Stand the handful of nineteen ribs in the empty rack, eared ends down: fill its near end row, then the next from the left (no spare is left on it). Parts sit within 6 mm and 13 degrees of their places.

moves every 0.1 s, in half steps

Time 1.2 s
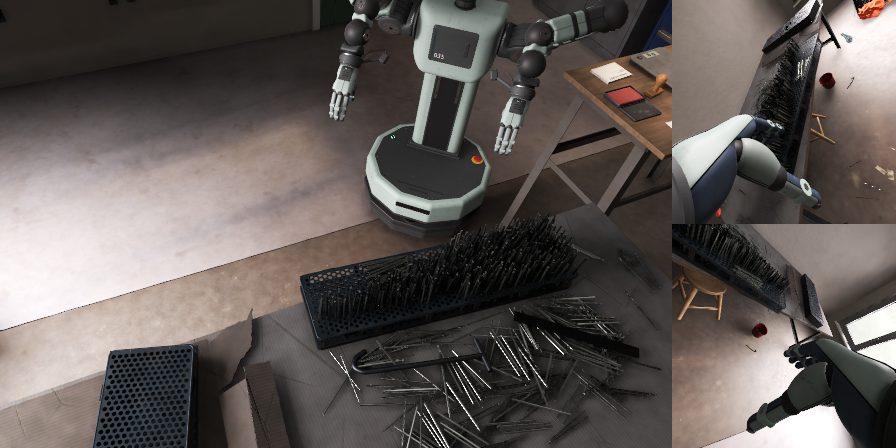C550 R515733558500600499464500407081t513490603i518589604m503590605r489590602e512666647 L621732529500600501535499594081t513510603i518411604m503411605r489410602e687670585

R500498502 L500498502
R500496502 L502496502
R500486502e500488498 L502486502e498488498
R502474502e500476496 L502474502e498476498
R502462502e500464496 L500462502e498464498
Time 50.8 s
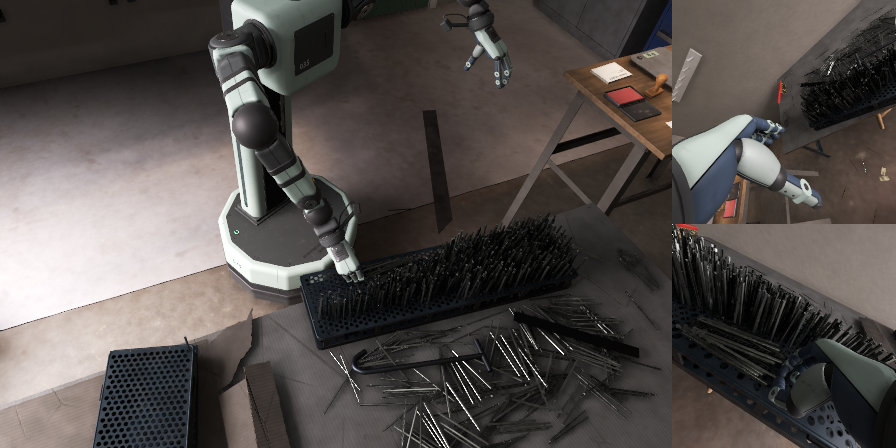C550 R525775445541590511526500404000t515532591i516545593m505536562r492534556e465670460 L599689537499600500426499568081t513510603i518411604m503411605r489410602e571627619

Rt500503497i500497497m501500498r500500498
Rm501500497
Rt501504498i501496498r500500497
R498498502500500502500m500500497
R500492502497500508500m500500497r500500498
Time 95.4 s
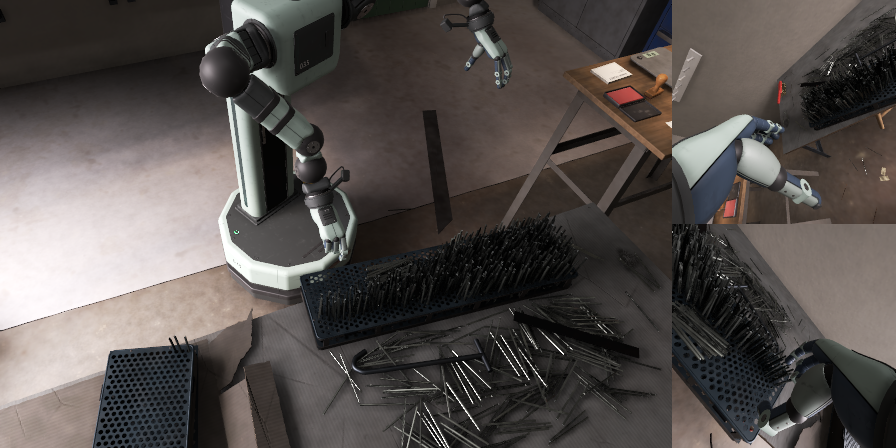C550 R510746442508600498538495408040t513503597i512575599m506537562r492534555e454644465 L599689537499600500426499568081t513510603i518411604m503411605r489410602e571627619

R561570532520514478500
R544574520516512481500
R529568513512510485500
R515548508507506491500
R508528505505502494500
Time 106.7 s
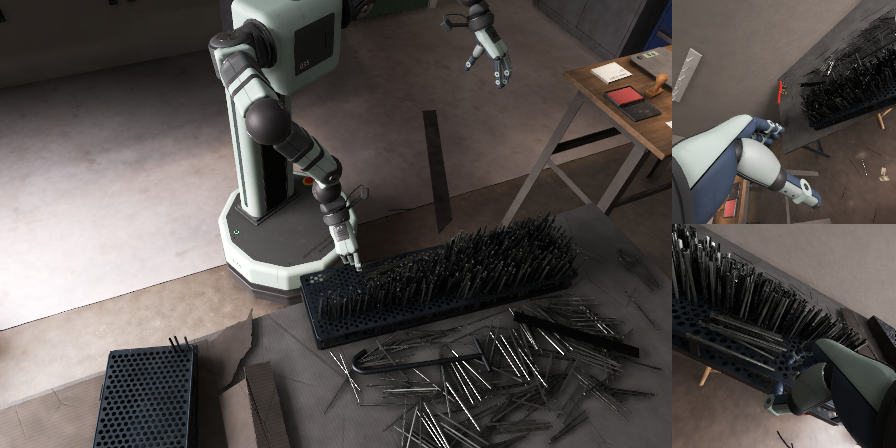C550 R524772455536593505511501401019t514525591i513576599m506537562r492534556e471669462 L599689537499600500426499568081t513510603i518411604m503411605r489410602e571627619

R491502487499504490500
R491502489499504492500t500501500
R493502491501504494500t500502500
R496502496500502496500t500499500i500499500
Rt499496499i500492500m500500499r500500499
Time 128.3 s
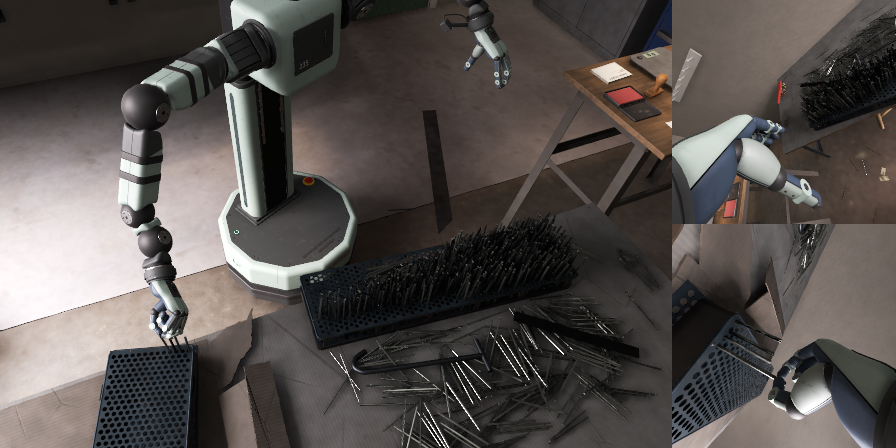C550 R417752385462552424590500456000t515531591i516544592m506537556r492535549e412665466 L598689537499600500426499568081t513510603i518411604m503411605r489410602e571627619

R501510510490500501500
R501510510490500501500
R501508510490500501500
R501506508492500501500t500503498
R499502506t500501499i500499499
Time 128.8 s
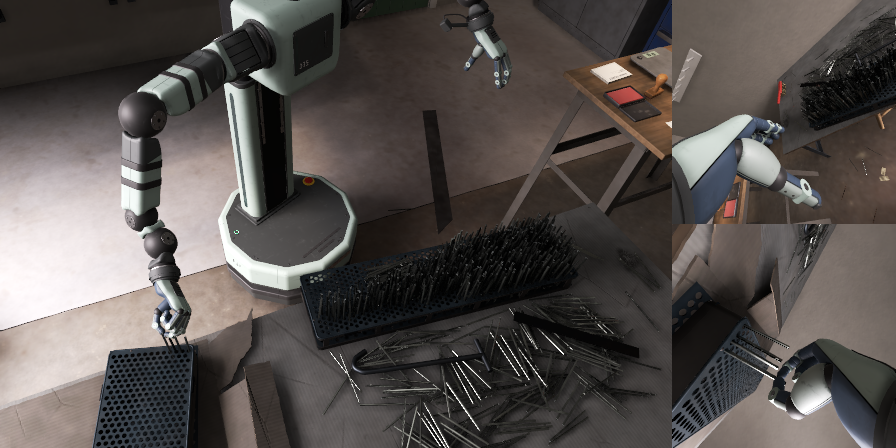C550 R417755387461546420590498456000t515531591i516544592m506537556r492535549e409671466 L598689537499600500426499568081t513510603i518411604m503411605r489410602e571627619

Rt500499500i500501500
R500498502
Rt500499500i500502500
Rt500497500i499505500m500500502r500499502
Rt500493500i499508500m500500504r500499504
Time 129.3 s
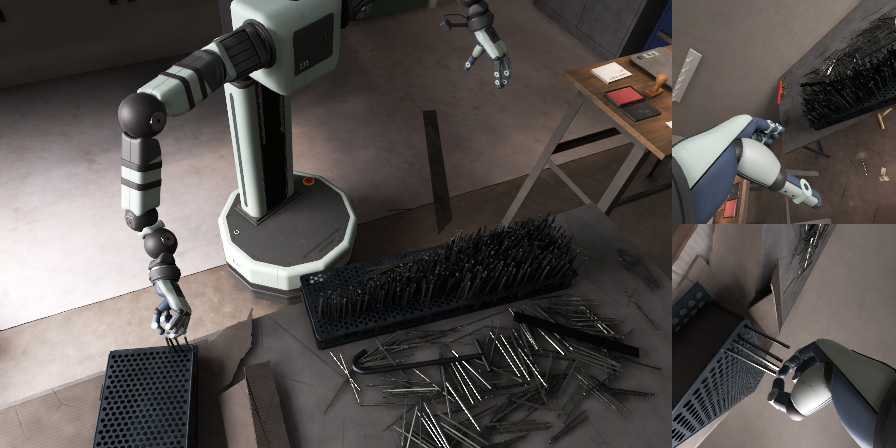C550 R417755387462546420590498456000t515529591i515547592m506536557r492535550e408671467 L598689537499600500426499568081t513510603i518411604m503411605r489410602e571627619

Ri499508500m500500505r500499504
Rt500496500m500500502r500499504
Rt500499500m500500503
Rt500501500r500500502
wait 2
R500494504
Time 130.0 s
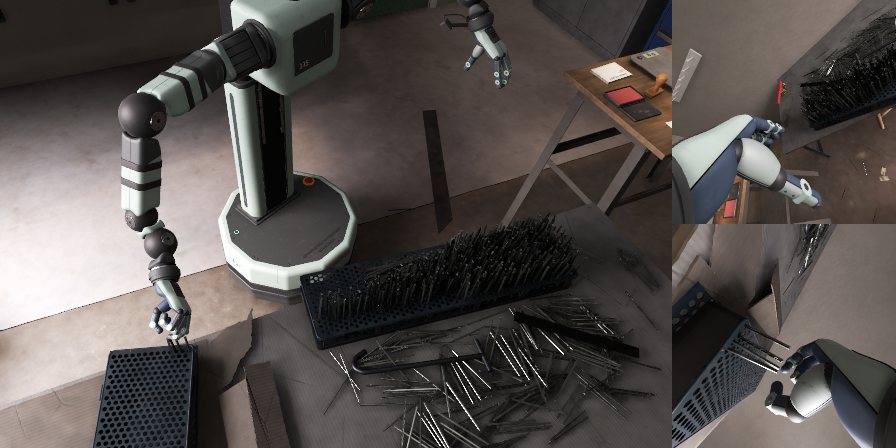C550 R417755387462546420590498456007t515525591i515554592m506536562r492534555e408671467 L598689537499600500426499568081t513510603i518411604m503411605r489410602e571627619

R500490504
R500482502
R500480502
R500484502
hold
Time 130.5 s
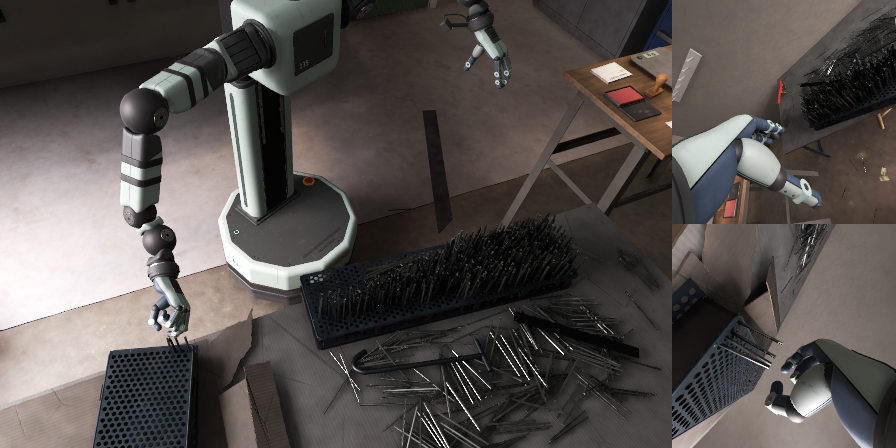C550 R417751387462546420590498456007t515525591i515554592m506536562r492534555e410668466 L598689537499600500426499568081t513510603i518411604m503411605r489410602e571627619

hold
hold
R503482508t500496500i500503499
R510464517t499493500i499507499
R529448529504504496500t499490500i499510499
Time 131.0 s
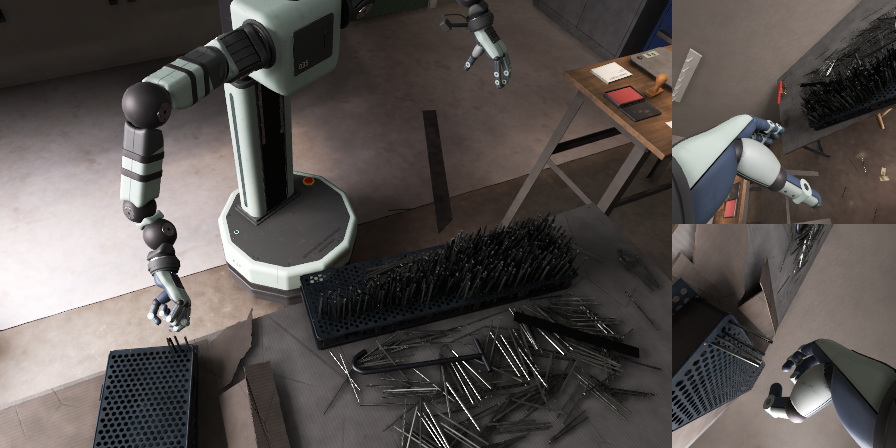C550 R418747389462546420590498456014t514521591i514558591m506536562r492534555e413664465 L598689537499600501426499568081t513510603i518411604m503411605r489410602e571627619

R546448541511508489500t499489501i499511500e536422506
R570462549516512481500t499490501i499511501e529428511
R583484554520516478500t499488505i499511505e523444512
R591494553522518476500t499491505i499509507e519454512
R593496553522518476500
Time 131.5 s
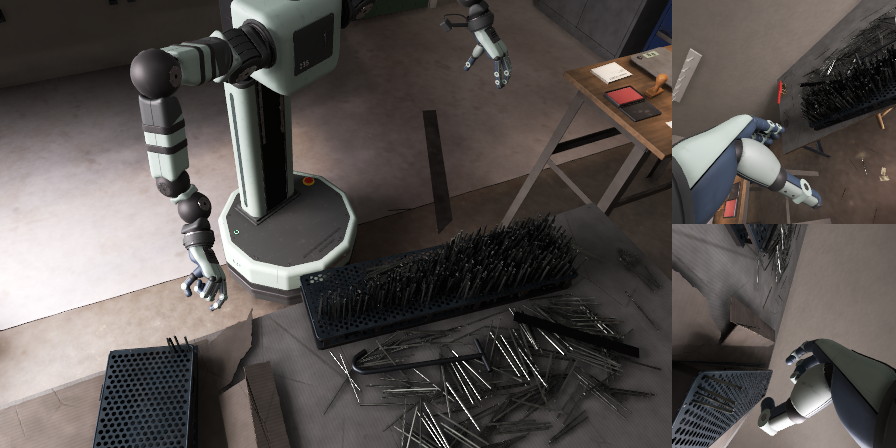C550 R439742402462565434582490443037t513505596i513575597m506536562r492534555e420647468 L598689537499600501426499568081t513510603i518411604m503411605r489410602e571627619

R593496553525516474500t500497503
R593496555525516474500
R591496555525518474500t500499501e510488503
R591496553522518476500e512498497
R589496553522518476500e523504490
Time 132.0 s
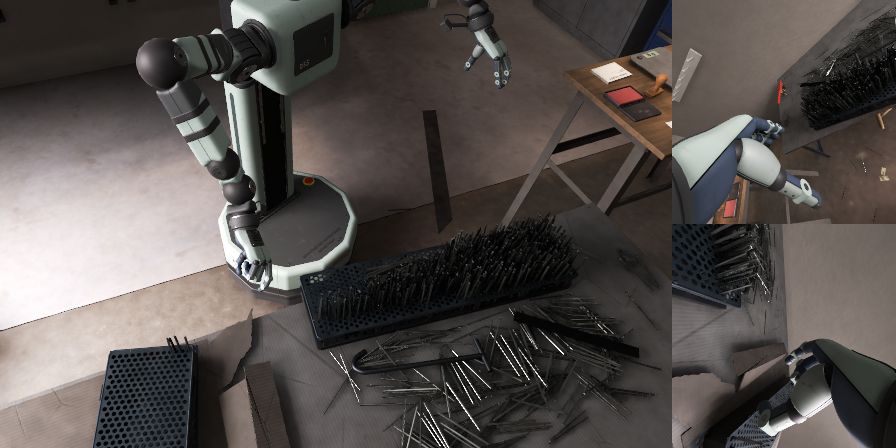C550 R464742416472585455569485429040t513503598i512575599m506536562r492534555e424642469 L598689537499600500426499568081t513510603i518411604m503411605r489410602e571627619

R589498553524518476500
R589498553525518474500
R589498553525518474500
R589498553525518474500
R589498553523518474500
